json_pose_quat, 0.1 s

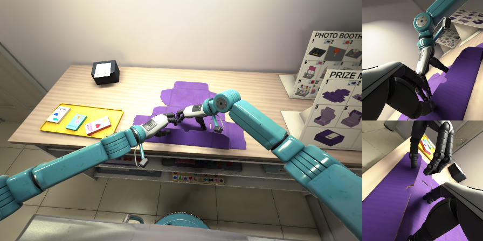R 530 -10 13, 11 1 -99, 26 97 3, 96, tips 15 -14 122, 21 106 124, 4 108 125. L 473 73 60, 43 -37 -82, -63 54 -57, 26, tips 17 -28 124, 21 -69 125, 4 -69 126. Base. Head 5 54. Camera 149 6 564, 58 5 -81, 8 -100 0
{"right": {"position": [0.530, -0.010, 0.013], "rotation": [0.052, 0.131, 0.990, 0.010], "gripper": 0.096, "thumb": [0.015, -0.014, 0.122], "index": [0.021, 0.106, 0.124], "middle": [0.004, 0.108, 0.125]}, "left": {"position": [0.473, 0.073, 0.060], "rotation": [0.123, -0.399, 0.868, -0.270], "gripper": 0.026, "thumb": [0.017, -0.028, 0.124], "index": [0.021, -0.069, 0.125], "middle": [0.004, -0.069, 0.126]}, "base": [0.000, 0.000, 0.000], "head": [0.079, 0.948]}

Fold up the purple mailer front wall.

{"right": {"position": [0.528, -0.013, -0.003], "rotation": [0.044, 0.126, 0.991, 0.006], "gripper": 0.090, "thumb": [0.016, 0.006, 0.126], "middle": [0.006, 0.094, 0.127]}, "left": {"position": [0.476, 0.073, 0.059], "rotation": [0.125, -0.399, 0.868, -0.270], "thumb": [0.012, -0.028, 0.124], "index": [0.021, -0.071, 0.125], "middle": [0.004, -0.071, 0.126]}, "head": [0.078, 0.949]}
